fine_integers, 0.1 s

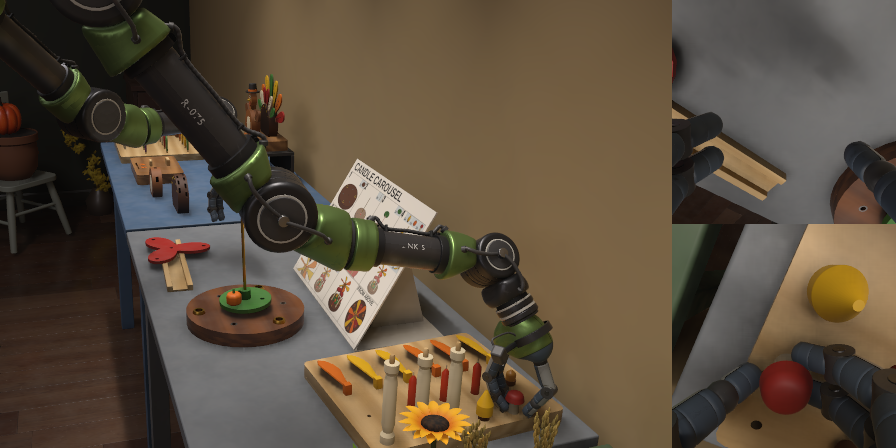R 541 -610 41, 0 0 -100, -8 100 0, 18, tips 0 -22 145, 12 13 146, -12 11 146. L 665 190 129, -13 -3 -99, 5 -100 3, 75, tips 0 47 145, 12 -46 147, -12 -45 147. Base. Camera -458 -1070 685, 72 61 -32, 65 -76 3
54109,-61049,4143,-1240,31358,32,1753,0,-2249,14465,1152,1326,14583,-1151,1103,14615,66474,18967,12929,31051,796,-1986,7524,0,4675,14542,1151,-4585,14677,-1151,-4532,14659,0,0,0

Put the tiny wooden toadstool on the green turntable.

54081,-61068,4159,-1238,31360,30,1248,0,-2034,14382,1151,1128,14484,-1152,805,14516,66463,18954,12933,31052,795,-1986,7568,0,4748,14539,1151,-4588,14676,-1151,-4535,14659,6,9,-2
